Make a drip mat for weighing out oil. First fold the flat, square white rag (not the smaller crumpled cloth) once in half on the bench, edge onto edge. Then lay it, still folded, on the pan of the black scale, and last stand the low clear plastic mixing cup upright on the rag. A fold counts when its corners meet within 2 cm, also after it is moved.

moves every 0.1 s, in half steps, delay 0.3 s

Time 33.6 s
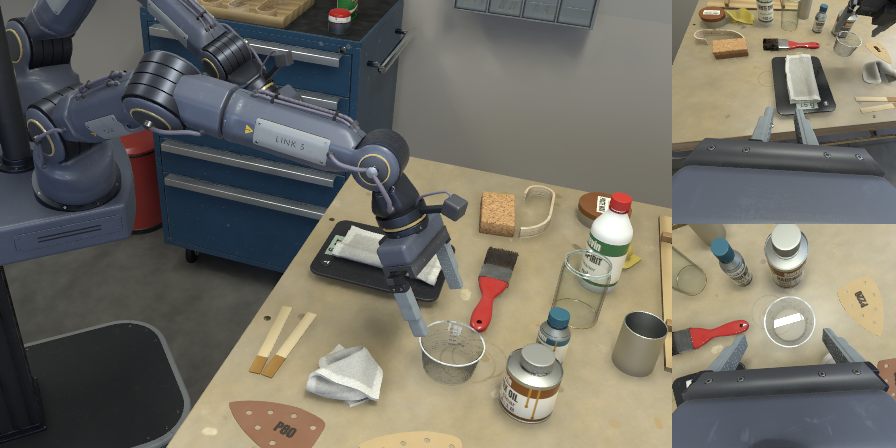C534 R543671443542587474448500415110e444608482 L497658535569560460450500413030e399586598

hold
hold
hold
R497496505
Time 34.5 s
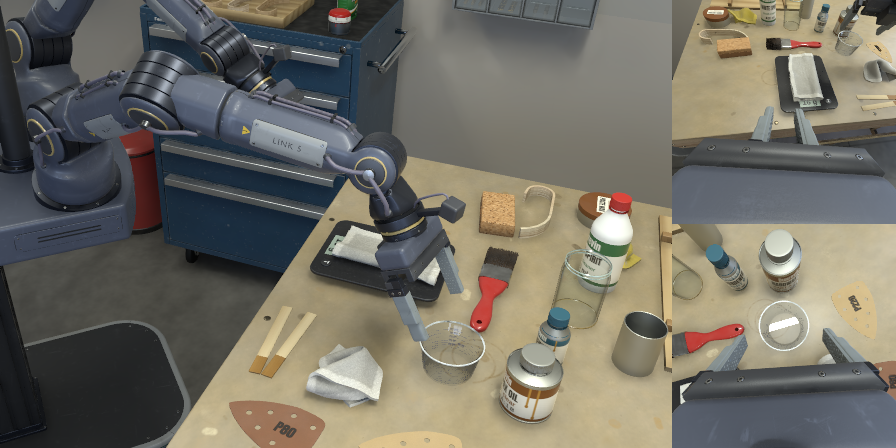C534 R543670442543587474448500415110e444608482 L497658536569561461450500413030e399586599

R509516494500502498500
R518536488497502497500
R524550482
R525552484
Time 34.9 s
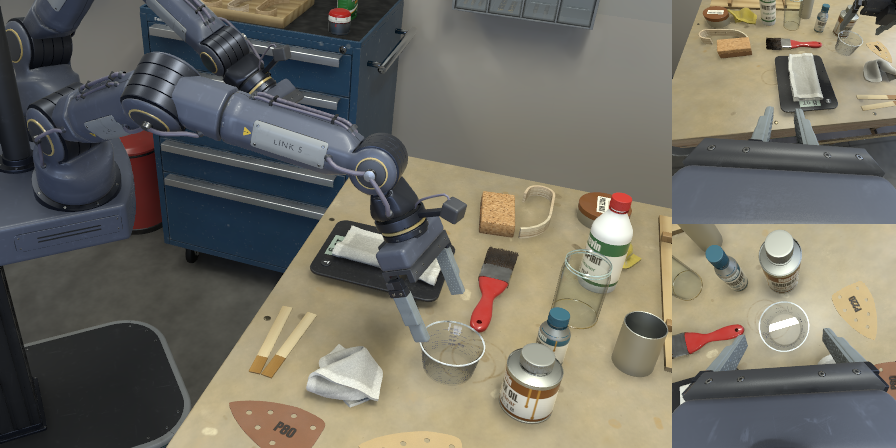C534 R544672441543586474447500415110e445610482 L497658536569561460450500413030e399586599

R521548487
R518540489
R508520492
R500506498
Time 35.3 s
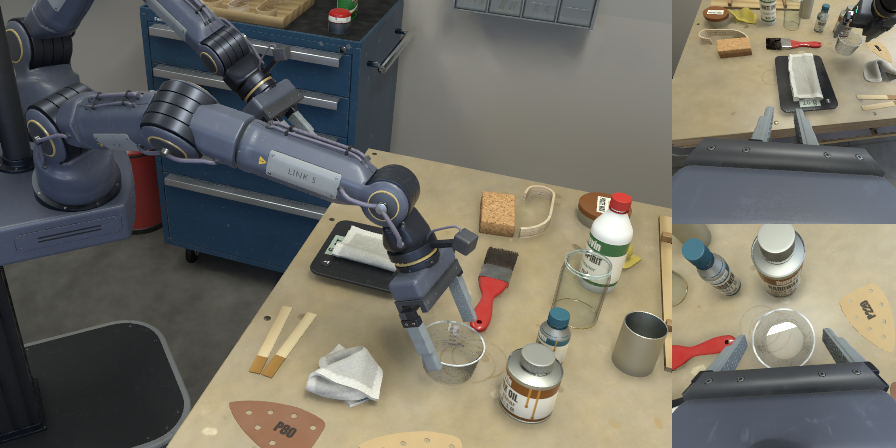C534 R550683438543586473447500415110e451621482 L497658536569561461450500413030e399586599

hold
R497496503500500500497
hold
hold
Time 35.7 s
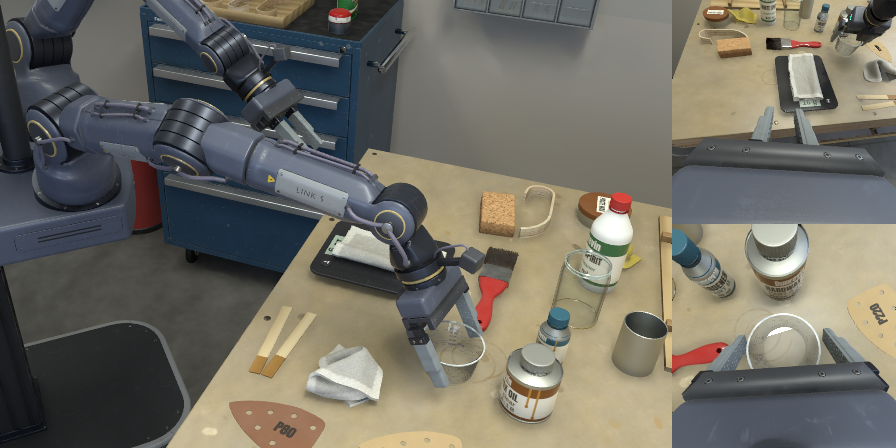C534 R551686437544586472447500415110e453625483 L497658536569561460450500413030e399586599

R496498501500500498497
hold
R496496501500500500497
hold
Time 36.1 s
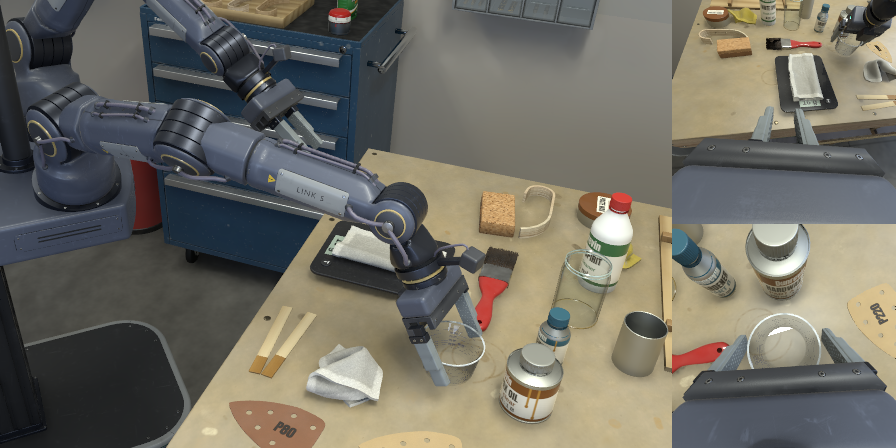C534 R551686437544586473447500415104e453625483 L497658536569561460450500413030e399586599

R497498503500500500497
hold
R496496501500500500497
hold
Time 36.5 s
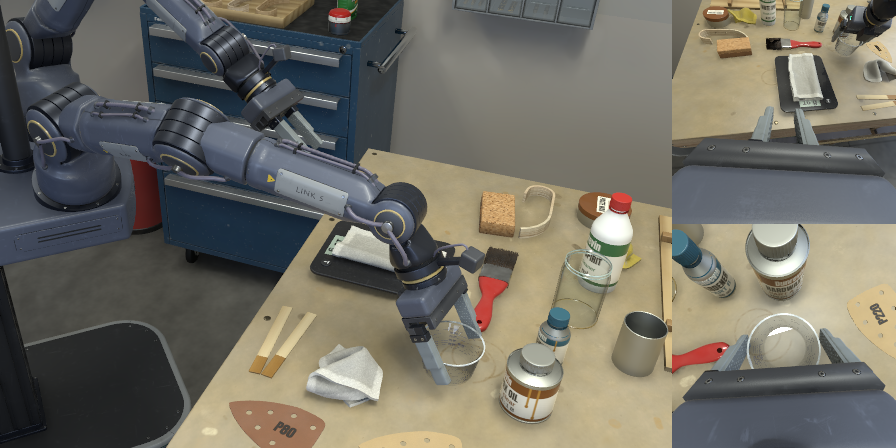C534 R551686437544586473447500415098e453625483 L497658536569561460450500413030e399586599

R497498503500500500497
hold
R496496501500500500497
hold
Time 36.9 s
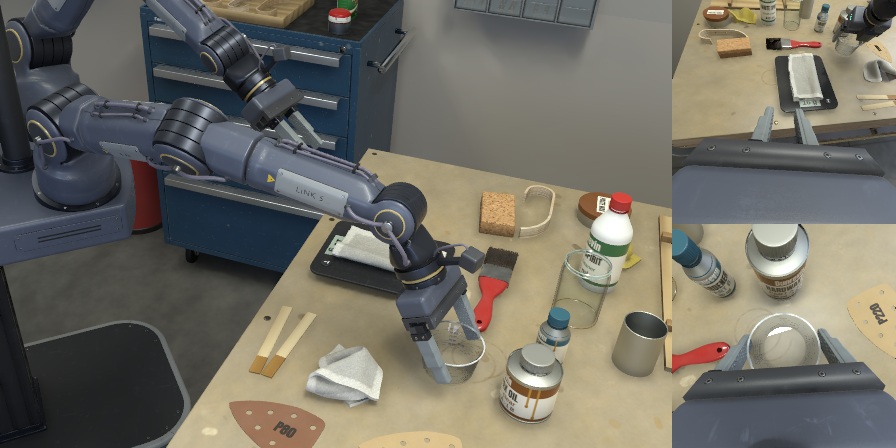C534 R551686437544586473447500415092e453625483 L497658536569561460450500413030e399586599

hold
hold
R496498501500500498497
R496498501500500498496
R496496501500500500508
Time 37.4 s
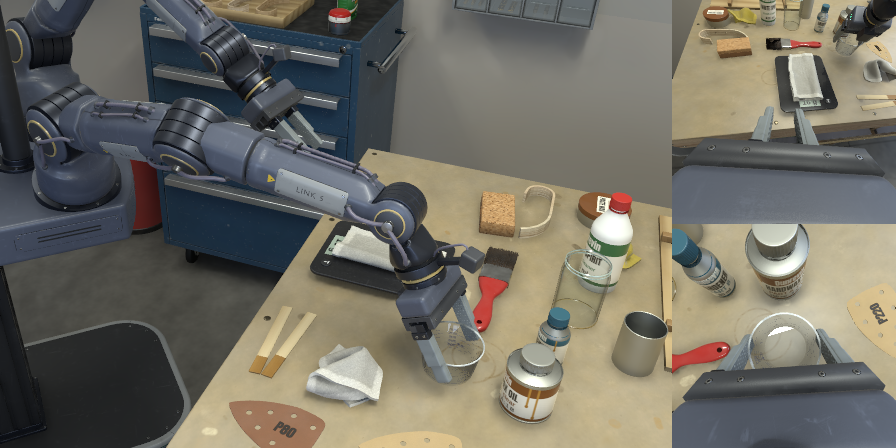C534 R551686437543586473447500415090e453625483 L497658536569561460450500413030e399586599

hold
hold
R496498501500500500508
hold
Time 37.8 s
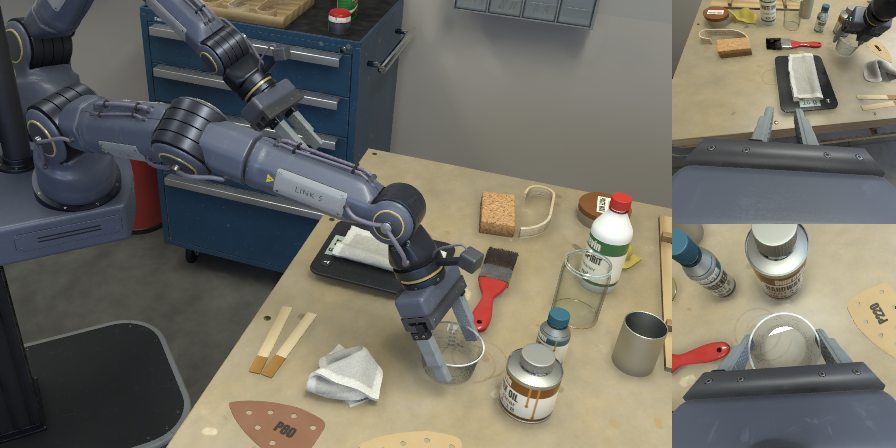C534 R551686437544586473447500415089e453625483 L497658536569561460450500413030e399586599

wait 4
R498470507
R495442514
R489420530
R483416547
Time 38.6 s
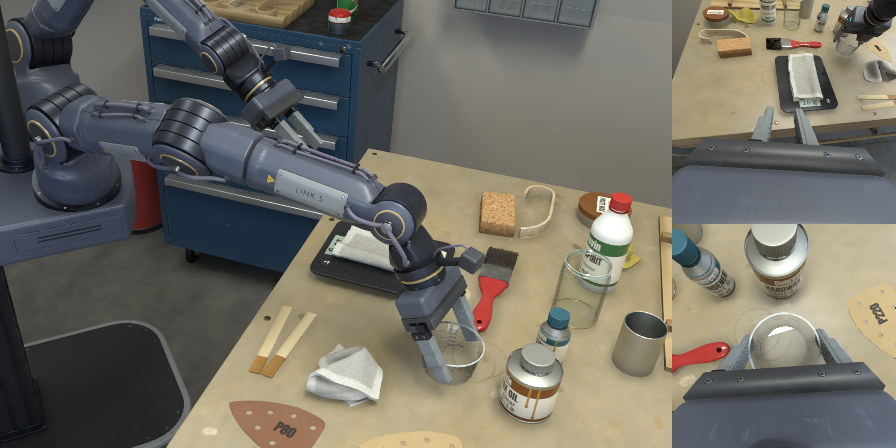C534 R551686437543586473447500415089e453624483 L497658536569561460450500413030e399586599

R479436573500494500500
R473466593500488500500
R469486602500486500500
R470494606500486500500
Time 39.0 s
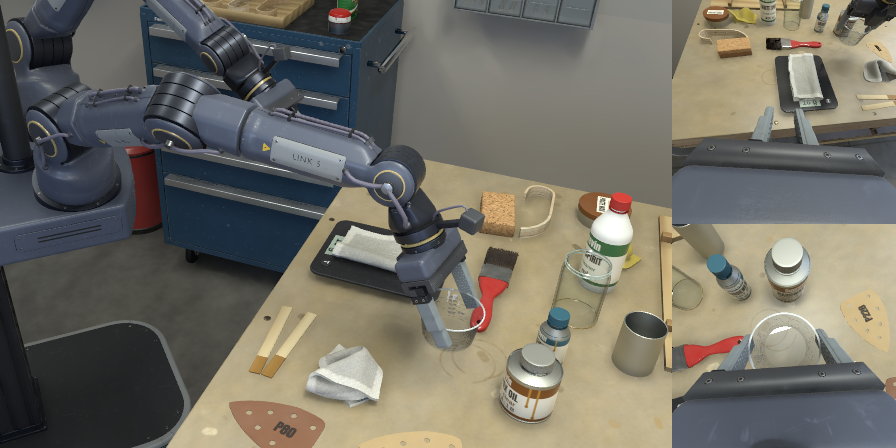C534 R549670444544586473447500415089e448610486 L497658536569561460450500413030e399586599

R471496610500486500500e471454517
R471496610502486500500e476462518
R470496606502486501500
R469498602500488502500
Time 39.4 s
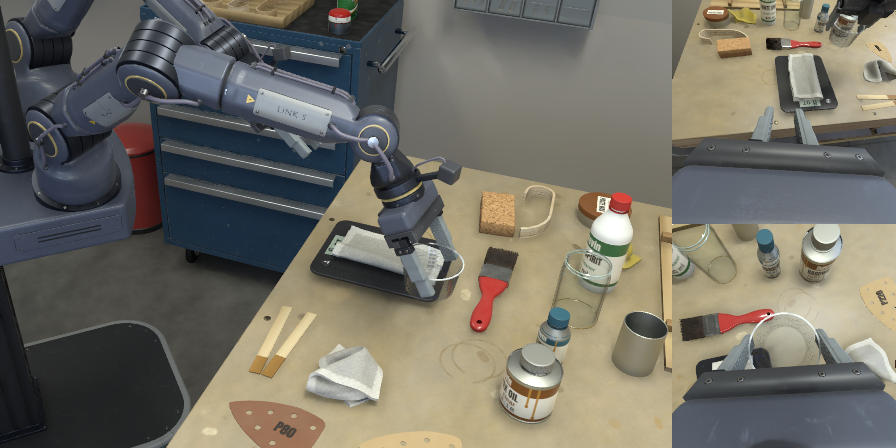C534 R543668466547585477456499410089e440596490 L497658536569561460450500413030e399586599

R475500591500488500500
R479508573500490500500
R486526551500492500500
R491540531
